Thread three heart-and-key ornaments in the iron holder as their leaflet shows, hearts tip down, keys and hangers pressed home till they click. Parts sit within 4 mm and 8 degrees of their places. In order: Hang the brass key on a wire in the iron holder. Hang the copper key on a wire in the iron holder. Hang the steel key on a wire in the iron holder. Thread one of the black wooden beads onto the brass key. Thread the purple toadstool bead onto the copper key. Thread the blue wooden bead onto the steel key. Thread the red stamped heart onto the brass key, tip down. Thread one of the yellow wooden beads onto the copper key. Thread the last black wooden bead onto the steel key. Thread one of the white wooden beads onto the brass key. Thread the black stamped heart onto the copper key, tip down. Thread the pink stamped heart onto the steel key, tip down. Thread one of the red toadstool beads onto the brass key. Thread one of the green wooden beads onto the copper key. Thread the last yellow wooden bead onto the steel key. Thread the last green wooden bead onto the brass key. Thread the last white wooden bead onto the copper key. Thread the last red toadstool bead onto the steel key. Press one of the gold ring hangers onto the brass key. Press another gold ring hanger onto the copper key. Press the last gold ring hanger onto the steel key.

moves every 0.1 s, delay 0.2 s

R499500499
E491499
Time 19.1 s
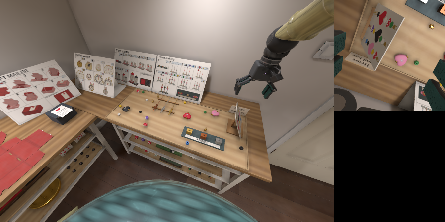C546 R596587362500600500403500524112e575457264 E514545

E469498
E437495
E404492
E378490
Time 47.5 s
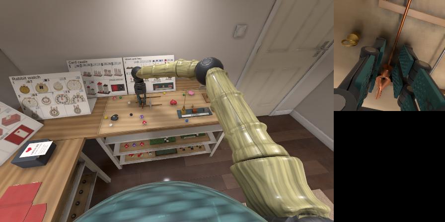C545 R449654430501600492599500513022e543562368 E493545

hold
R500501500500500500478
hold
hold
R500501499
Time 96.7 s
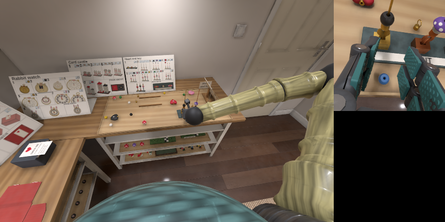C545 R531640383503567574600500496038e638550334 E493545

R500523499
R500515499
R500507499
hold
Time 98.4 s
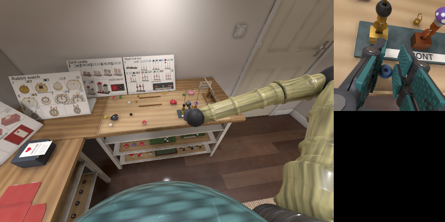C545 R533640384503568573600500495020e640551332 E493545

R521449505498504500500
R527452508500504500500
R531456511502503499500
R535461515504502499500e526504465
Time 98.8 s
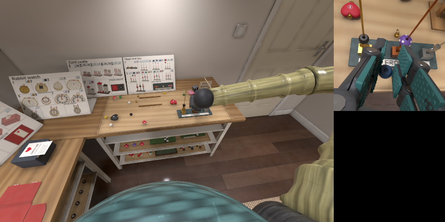C545 R540618385505573568600501491020e648540319 E493545

R537466519505502499500
R536475521504501499500
R530483520504500499500
R521492516
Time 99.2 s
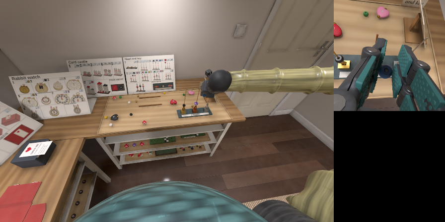C545 R555600391508570571599500488020e659541304 E493545

R512497510
R505500505
R501501501501500500500
hold
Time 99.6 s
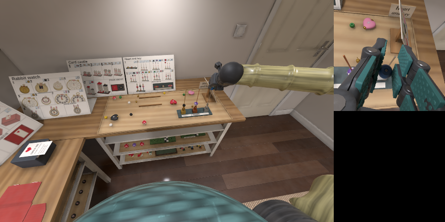C545 R565595398508568573599500488020e664544297 E493545

hold
R499501500
hold
hold
R501500504
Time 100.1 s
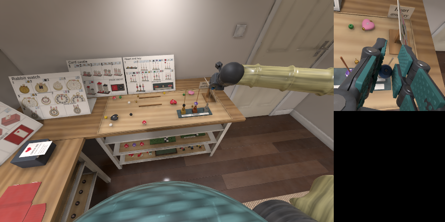C545 R565595399508567574599500488020e664545296 E493545

R504500510
R506501515500500499500
R508502517
R505504513
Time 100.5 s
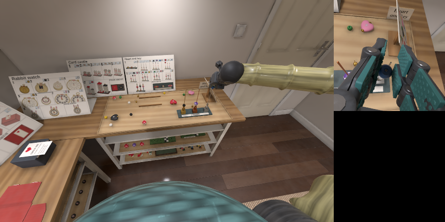C545 R566595402508567574599500488020e664545297 E493545

R502505507500500499500
R501507502
R500508500
R500507499
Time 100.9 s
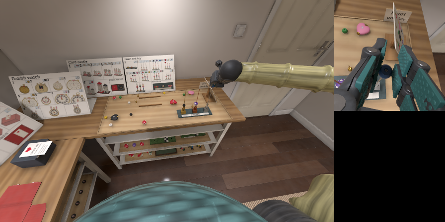C545 R568596406509567573599499488020e663544298 E493545

R500506500
R499505500
hold
hold
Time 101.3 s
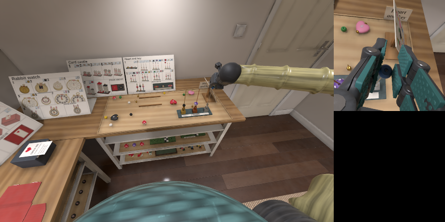C545 R569599406510567573599499488020e663545299 E493545

hold
R500506500
R500514499
R499526500
R499535500
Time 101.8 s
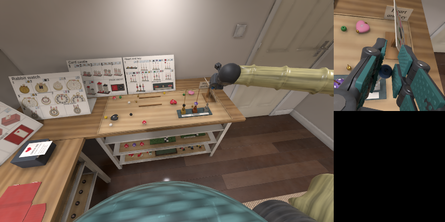C545 R569600406510567573599499488020e663545299 E493545

R499540500
R499540499
R499535499
R499530499e500511505
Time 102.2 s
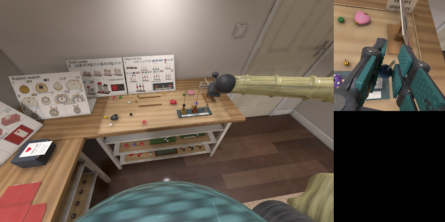C545 R568614406510567573599499488020e662549302 E493545

R499524499
R499519499
R499513499
R499508499500500500518
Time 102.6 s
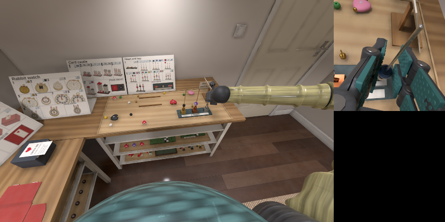C545 R568627406510567574599499488020e662554305 E493545

R499504500
hold
hold
hold
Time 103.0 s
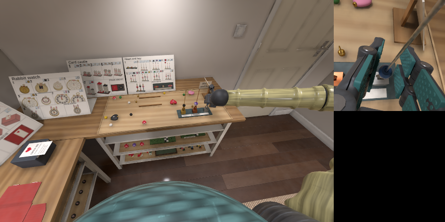C545 R568631406510567574599499488036e661555306 E493545

hold
R499496495
R498490488
R497480478500499500500
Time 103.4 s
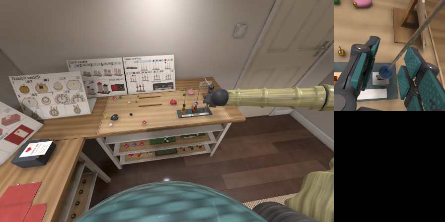C545 R568630406510567574599499488038e661555306 E493545

R494471470499498500500
R488462466498492500500
R482457467496485500500
R476455474493477500500
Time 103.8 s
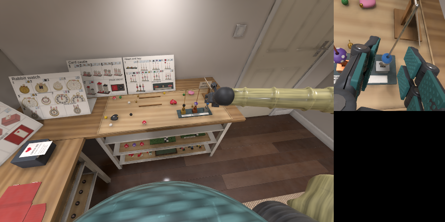C545 R566620395507568573600499491038e665554300 E493545

R471456483491470499500
R468461492491466498500
R466466499491465498500e494483505
R467472504491465497500
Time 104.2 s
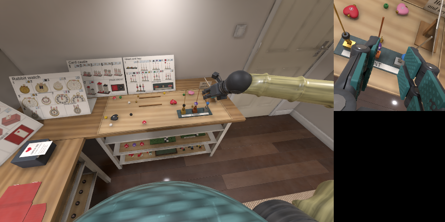C545 R554599385479576561594498535038e669550288 E493545

R468477508492464495530
R469481512494464494500
R469485515494464494500
R469490519495463493500e466482544
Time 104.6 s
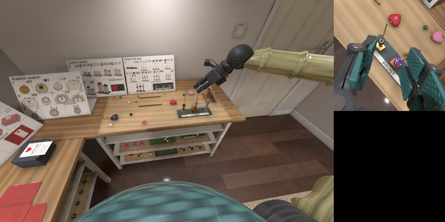C545 R540589388460585534563499578066e662539298 E493545

R469495522496461492500e461487549
R470502524498461492500
R471507526499460492500
R474515528501459492500
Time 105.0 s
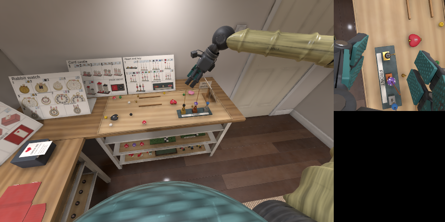C545 R529585395458590507517500599068e650534313 E493545

R475523531502459493500
R478533532503459493500
R481541532505459494500
R486549531506460495500
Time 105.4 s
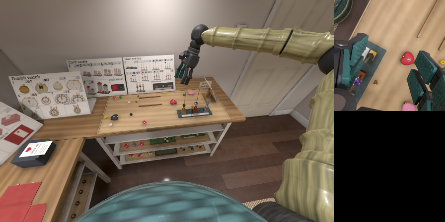C545 R518592408471595485456501590068e628534335 E493545

R491554528506462496500
R495557524505464497500
R497558520506465498500
R499556515507467498500
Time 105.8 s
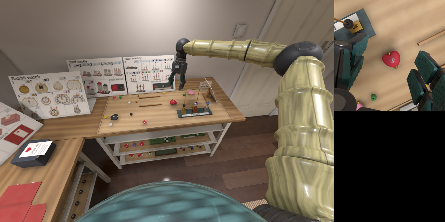C545 R512613421488597479413500549068e609543351 E493545

R501550510507470499500
R502537506506477499500
R502524502504485499500
R501511500503493500500
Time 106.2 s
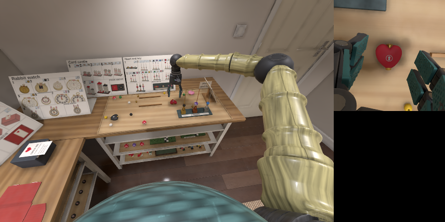C545 R512636428499599483400500504068e600555358 E493545

R501504500
hold
R500501500500500500500
hold
